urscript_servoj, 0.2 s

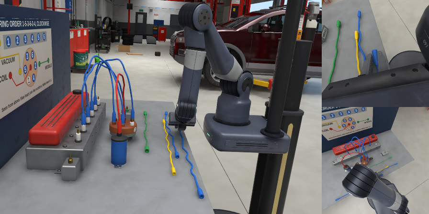R joints -33 52 123 -53 57 -6, 286 -33 853, -1 -81 -59, -100 1 1, 14. Torso joints 518. Base. Camera 456 1227 1293, -6 -96 -27, -100 5 6
servoj([-0.5689, 0.9003, 2.1420, -0.9323, 0.9932, -0.1069])
rq_move(222)
set_torso([0.518])
set_base([0.000, 0.000, 0.0000])

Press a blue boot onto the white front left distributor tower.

servoj([-0.5023, 0.7444, 2.1046, -0.7728, 1.0448, -0.2804])
rq_move(255)
